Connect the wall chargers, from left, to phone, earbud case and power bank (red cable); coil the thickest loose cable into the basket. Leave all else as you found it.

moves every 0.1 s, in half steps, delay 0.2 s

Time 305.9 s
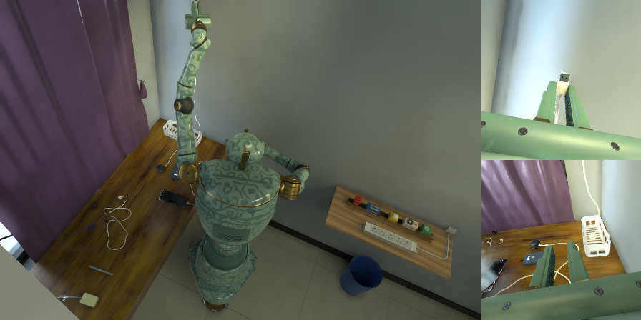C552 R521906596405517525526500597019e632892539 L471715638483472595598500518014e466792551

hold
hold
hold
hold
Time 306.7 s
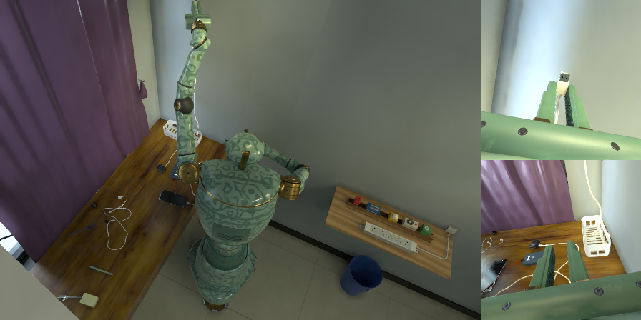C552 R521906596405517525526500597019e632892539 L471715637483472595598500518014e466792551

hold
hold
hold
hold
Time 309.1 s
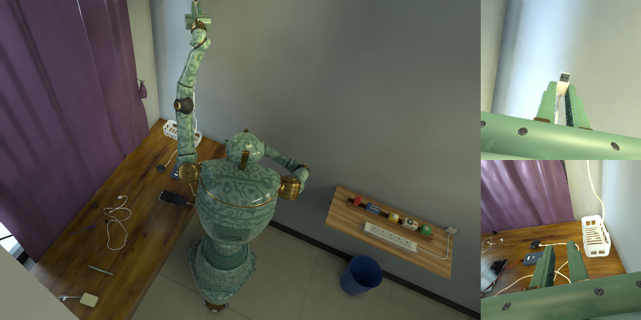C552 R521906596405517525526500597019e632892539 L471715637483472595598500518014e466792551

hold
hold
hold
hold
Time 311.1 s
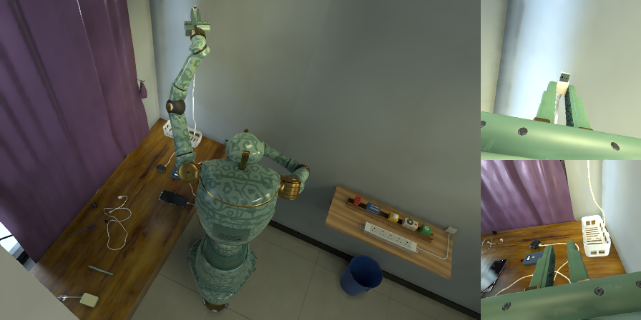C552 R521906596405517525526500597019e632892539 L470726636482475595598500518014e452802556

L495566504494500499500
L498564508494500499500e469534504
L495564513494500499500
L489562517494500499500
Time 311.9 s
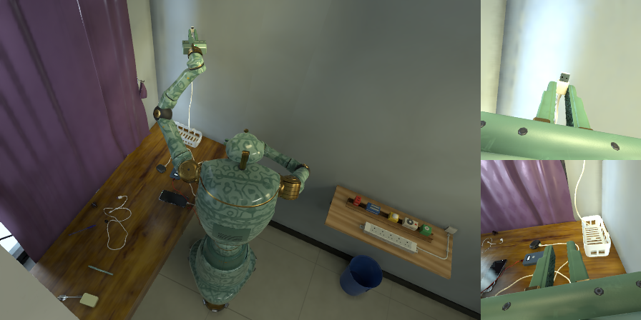C552 R521906596405517525526500597019e632892539 L466755640482482597598500518014e438820558

L463548524
L459546524496500500500e471522487
L454544524496500500500
L453542521496500498500
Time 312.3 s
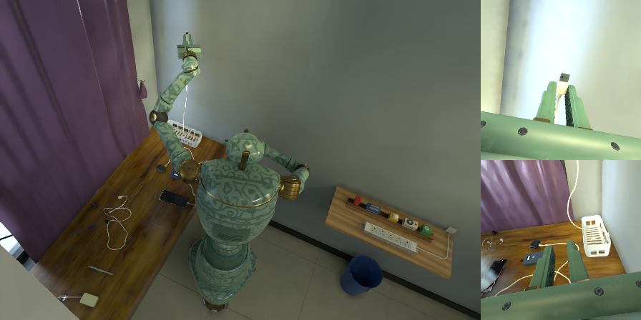C552 R521906596405517525526500597019e632892539 L457767646482487597598500518014e432826557

L455544522496500498500
L455544522
L452542523497500501500
L451540520496500500500
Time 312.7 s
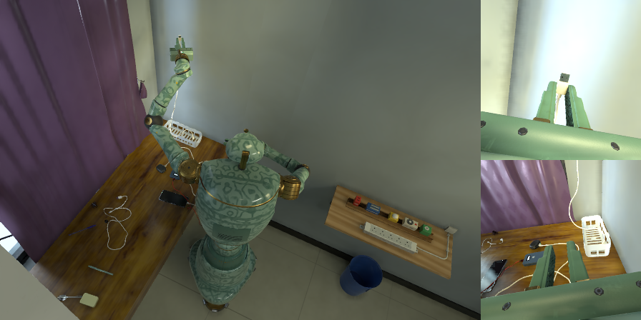C552 R521906596405517525526500597019e632892539 L449776651482489598598500518014e426831554

L452540518
L451542517496500498500
L450540519
L451540520497500501500
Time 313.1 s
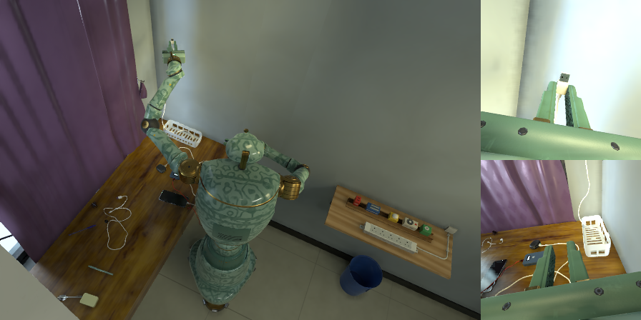C552 R521906596405517525526500597019e632892539 L438785655482491598598500518014e422836551

L458534517497500501500
L462530512e487504486
L473520509498500499500e493502492
L482512504e496500495
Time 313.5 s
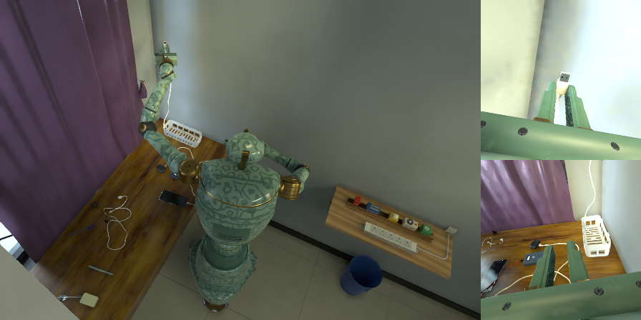C552 R521906596405517525526500597019e632892539 L427794660482494598598500518014e420838549

L495506502e497500496
Le500502500
L501498498
hold
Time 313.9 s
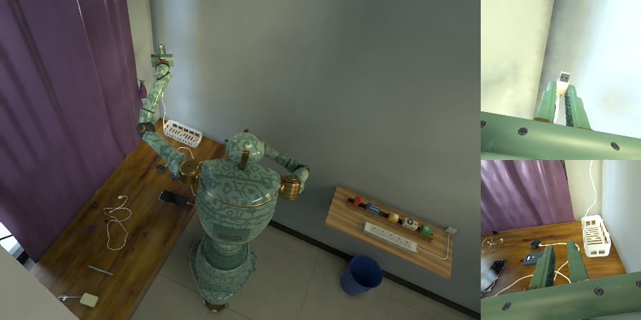C552 R521906596405517525526500597019e632892539 L425796661482494598598500518014e419839548

hold
L500500500
L497506501
L495514502498500499500
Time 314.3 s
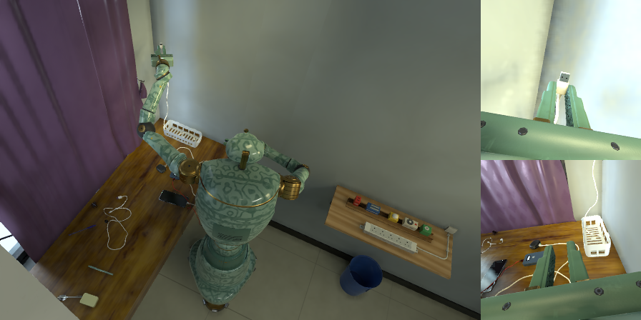C552 R521906596405517525526500597019e632892539 L425796661482494598598500518014e419839548

L488526505
L484538510496500500500
L480548512496500500500
L480556512496500500500
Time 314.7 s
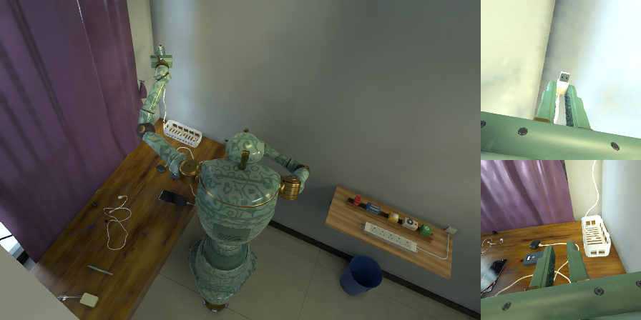C552 R521906596405517525526500597019e632892539 L423800662482496598598500518014e418841548

L488558510496500500500
L497558510496500498500
L507560508496500498500
L514562507496500500500
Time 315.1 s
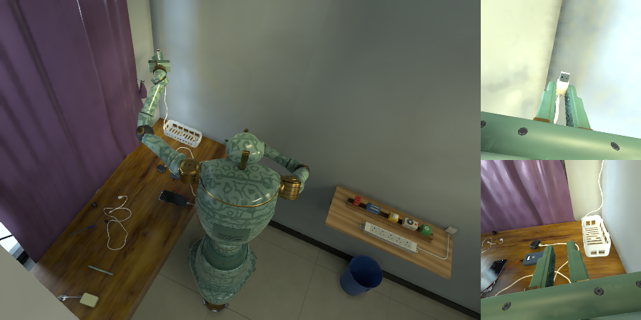C552 R521906596405517525526500597019e632892539 L420813665482499598598500518014e417845547

L521558504
L527554500498500499500
L532552494496500498500e496518494
L537550490e495514493
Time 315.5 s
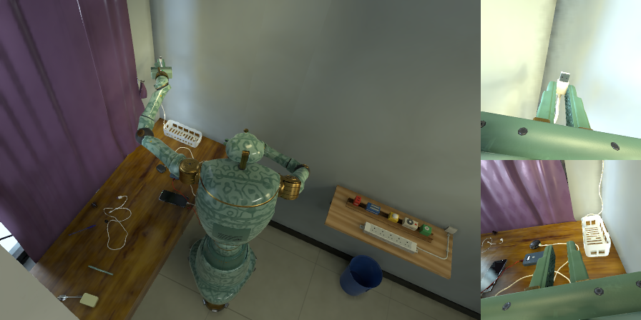C552 R521906596405517525526500597019e632892539 L423826666482501598598500518014e417851546

L541546485497500501500
L546544485
L542538488498500499500
L535532489
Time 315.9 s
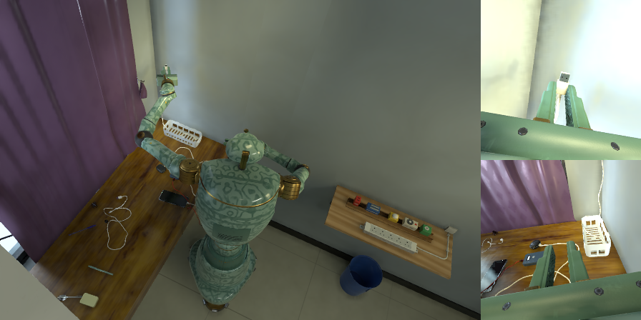C552 R521906596405517525526500597019e632892539 L433838663482503598598500518014e416854545

L525522490498500499500
L516512495
L508506497
hold
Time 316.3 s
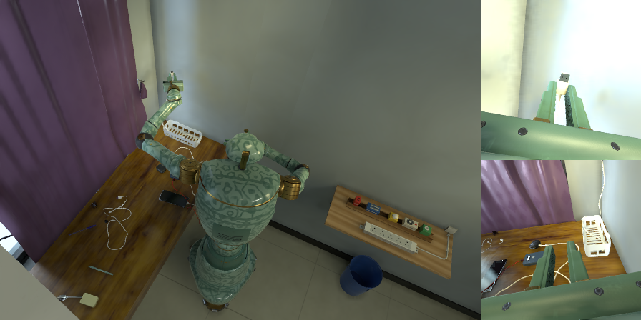C552 R521906596405517525526500597019e632892539 L439843662482505598598500518014e417857545

hold
hold
L499490497
L500478496
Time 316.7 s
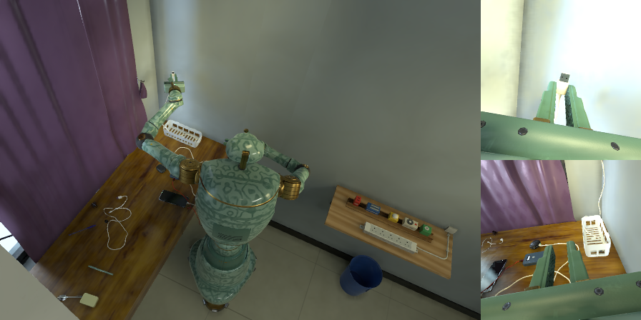C552 R521906596405517525526500597019e632892539 L439844662482505598598500518014e417857545

L502462492502500501500
L503450490
L501438489504500502500
L502430487
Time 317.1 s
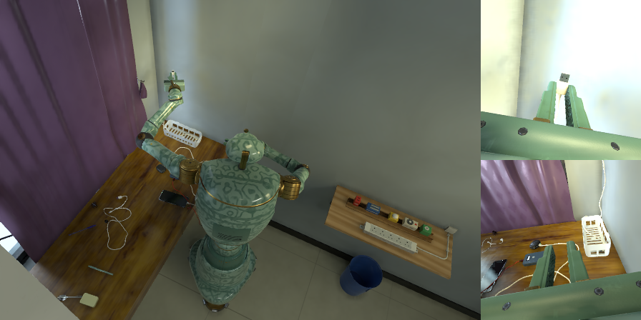C552 R521906596405517525526500597019e632892539 L439838661482504598598500518014e417855546

L503424486504500500500e501470503
L503424486504500500500
L501426485504500500500
L500432487504500500500
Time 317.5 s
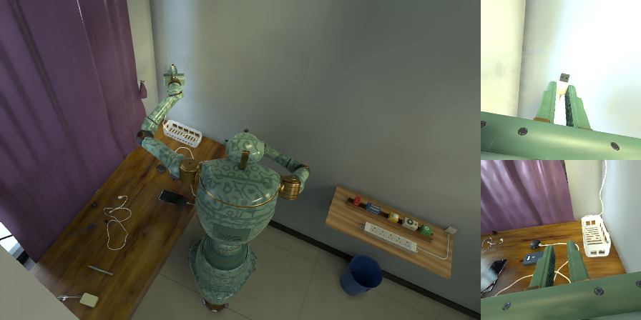C552 R521906596405517525526500597019e631892539 L440823658482501598598500518014e417849546

L500432487506500501500
L501436485
L501444485504500500500
L499452488504500500500
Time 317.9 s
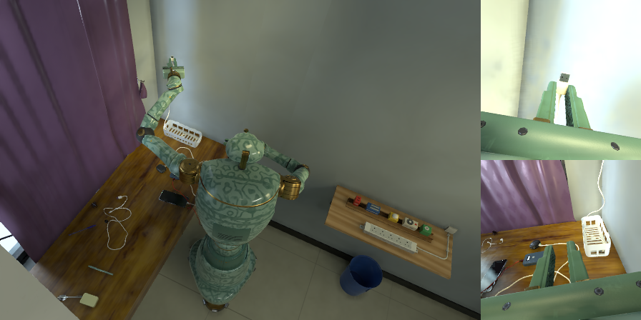C552 R521906596405517525526500597019e631892539 L440808656482498598598500518014e418845548

L497466492504500502500
L498478495
L500488496
L502494496
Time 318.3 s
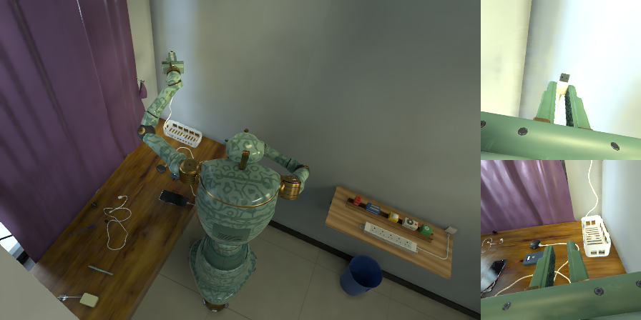C552 R521906596405517525526500597019e631892539 L439799653482496598598500518014e419843549

hold
hold
hold
L507504499
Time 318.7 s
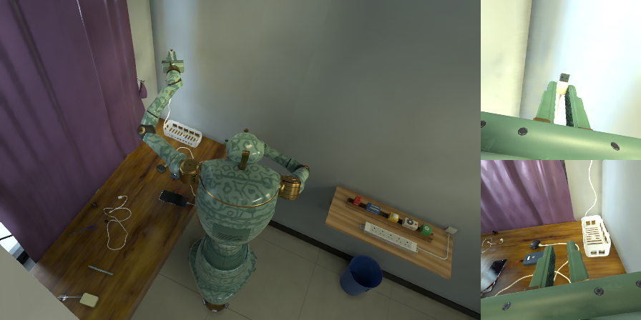C552 R521906596405517525526500597019e631892539 L439798653482495598598500518014e419843549

L513510500
L522518500498500499500
L531524500
L539532498497500501500e505506507
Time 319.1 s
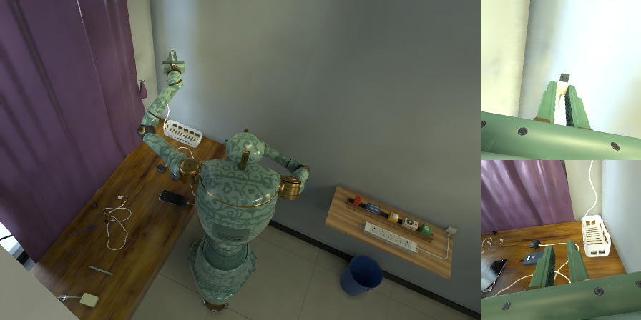C552 R521906596405517525526500597019e631892539 L441800653482496598598500518014e420844549

L544538498496500500500e507508508
L544542498e507512508
L540544496496500498500
L538548492
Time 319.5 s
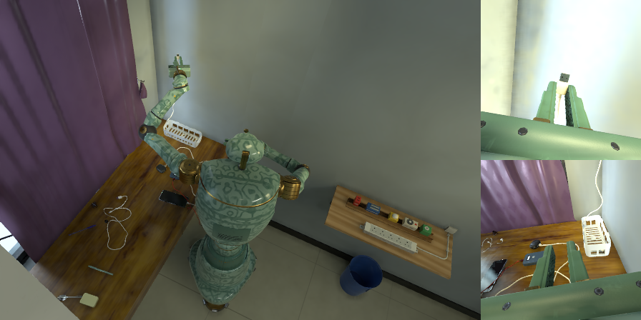C552 R521906596405517525526500597019e632892539 L450807653482498598598500518014e421846551

L536548491497500501500
L532550490496500500500
L530552490
L528554490496500498500
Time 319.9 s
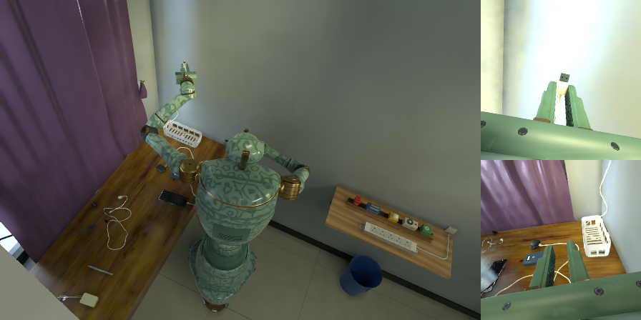C552 R521906596405517525526500597019e632892539 L458818652482500598598500518014e422850552

L525554490
L522548491497500501500
L517542493497500501500e499512497
L512530495
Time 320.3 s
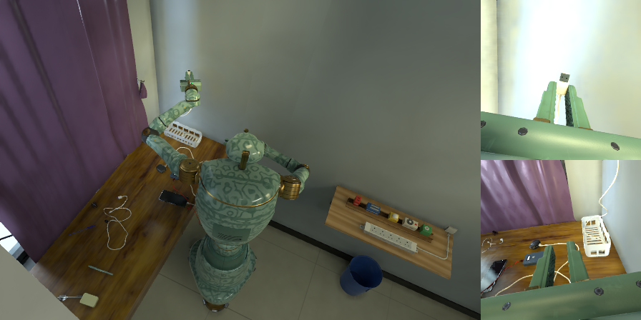C552 R521906596405517525526500597019e632892539 L464830650482502598598500518014e423855552

L506518496
L504510497
hold
hold
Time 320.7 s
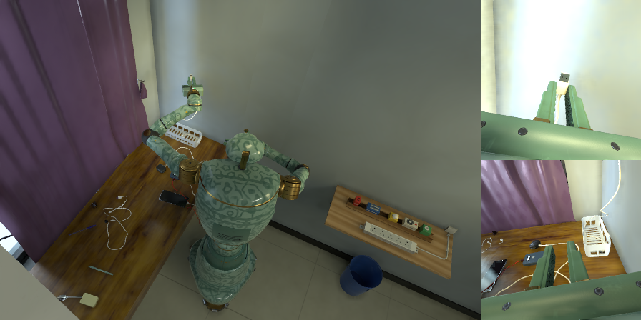C552 R521906596405517525526500597019e632892539 L466836649482503598598500518014e423857552

hold
L500498491500502500500
L500500482500504500500
L500502469500508500500
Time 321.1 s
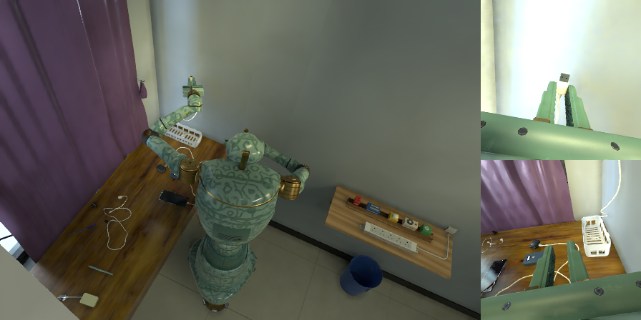C552 R521906596405517525526500597019e632892539 L466836648483503598599500517014e422857552

L499504459500512500500
L501510454498518499500
L502518452498520499500
L509532457498520499500
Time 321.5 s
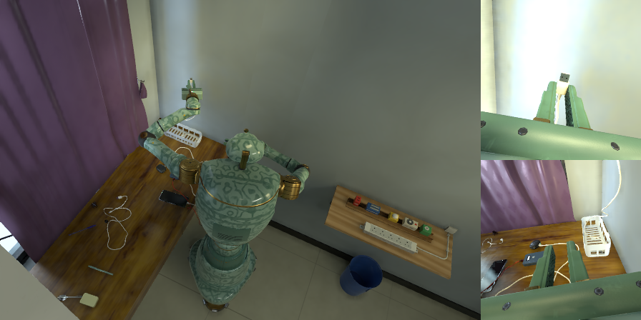C552 R521906596405517525526500597019e632892539 L466837642490503599599500510014e416856544

L512542468497522501500
L512546477497520501500
L511542483497516501500
L509532487500512500500
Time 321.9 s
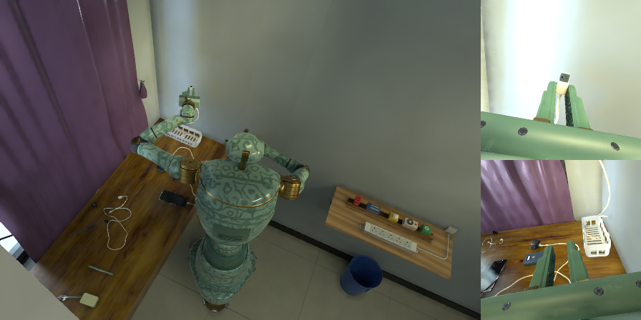C552 R521906596405517525526500597019e632892539 L468845634505505600600500495014e409856534

L506520492500508500500
L504510497
hold
L500498500500502500500
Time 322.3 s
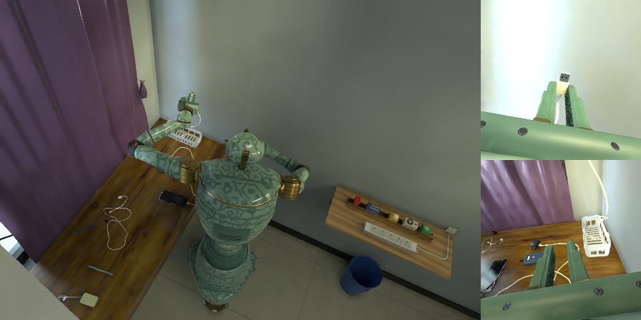C552 R521906596405517525526500597019e632892539 L470851631513506599599500487014e408857531

hold
L499498497500500500500
hold
hold
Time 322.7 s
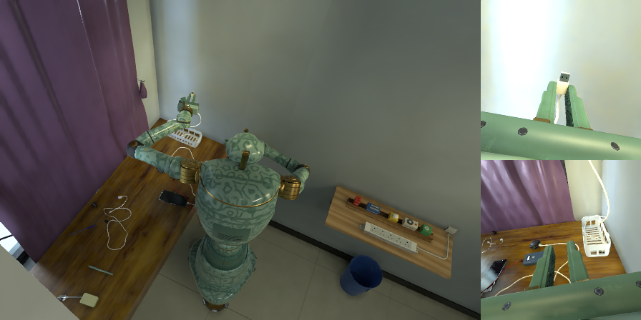C552 R521906596405517525526500597019e632892539 L470851631514506599599500486014e408856531

hold
L505498494
L511494488
L518492478500502500500
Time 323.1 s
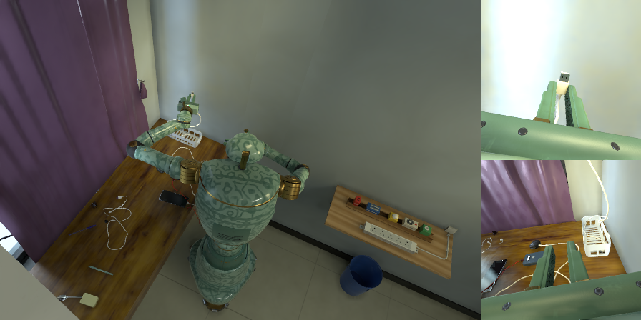C552 R521906596405517525526500597019e632892539 L470851631514506599599500486014e408856531

L527488469
L534486461502502501500e502492505
L537484458502504501500
L534484461
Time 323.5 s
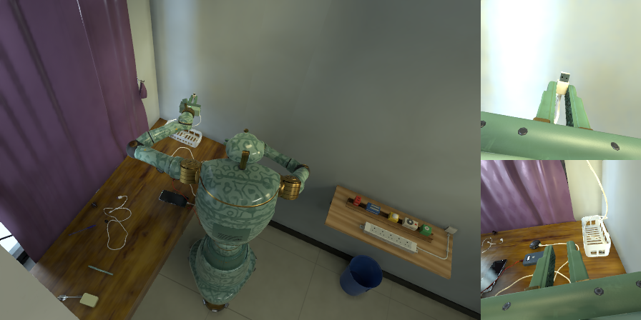C552 R521906596405517525526500597019e632892539 L475849626515506599599500485014e408856531

L531488466
L522492475501502498500
L515494483
L506496492
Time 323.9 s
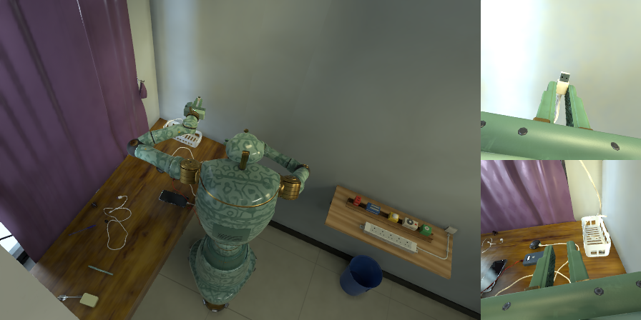C552 R521906596405517525526500597019e632892539 L482846618517505598599500483014e408855533

hold
hold
hold
hold
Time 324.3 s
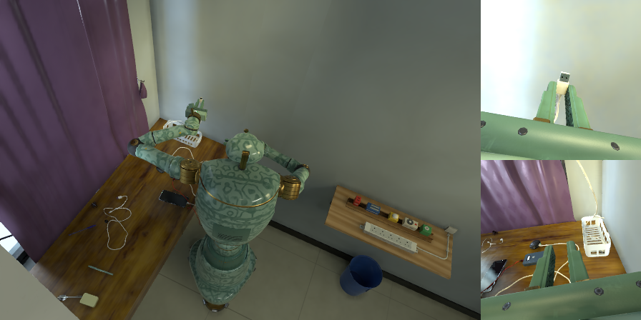C552 R521906596405517525526500597019e632892539 L483846617517505598599500483014e409856533

Le504512502
Le507530504
Le508540502
Le512546504
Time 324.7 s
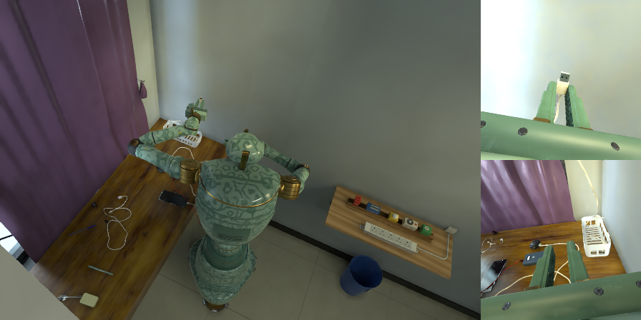C552 R521906596405517525526500597019e632892539 L483846617517505598599500483014e409858534

Le515550506
L501500498e520556506
L501498498500500500500e526562507
Le532568508
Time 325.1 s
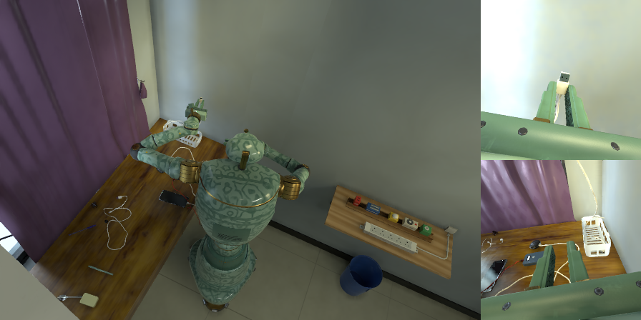C552 R521906596405517525526500597019e632892539 L483846617517505598599500483014e412869535

Le540572509
Le549576510
Le558576510
Le567576510
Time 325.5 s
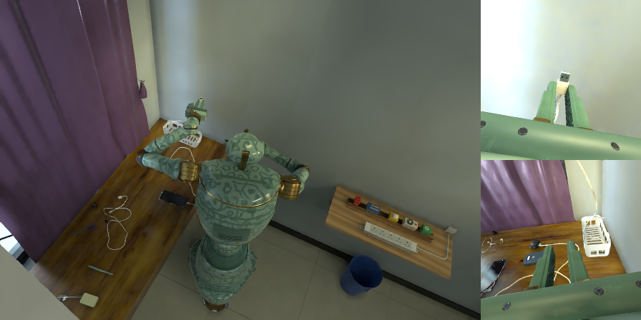C552 R521906596405517525526500597019e632892539 L483846617517506598598500483014e420884536

Le575574512
L504502497500504500500e558554505
L507502495500510500500
L514506489500522500500
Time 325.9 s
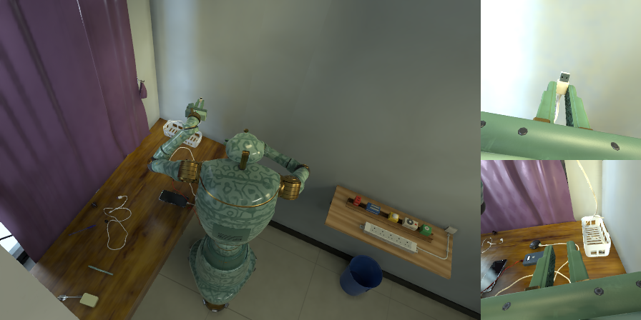C552 R521906596405517525526500597019e632892539 L483846616518506598598500482014e434899538

L522510484500538500500
L528518481500550500500
L532528481500560500500
L533534483500560500500e438452455
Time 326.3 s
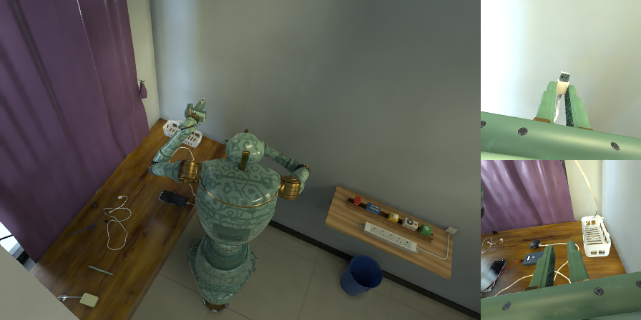C552 R521906596405517525526500597019e632892539 L487848614538506592593501462014e425896530

L528536490498554499500e455454474
L521534498498542499500e473464491
L513524500500528500500
L507512499500516500500
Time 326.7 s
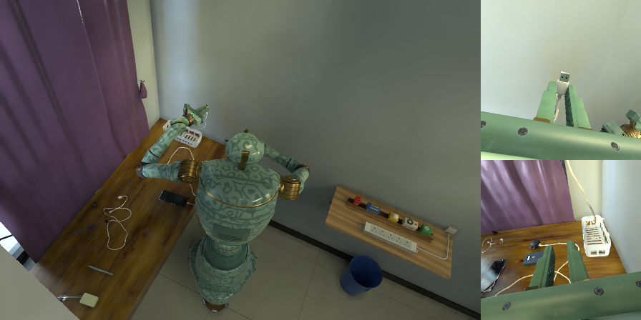C552 R521906596405517525526500597019e632892539 L493856612572507569570500428014e415887524

hold
L501500498
hold
hold
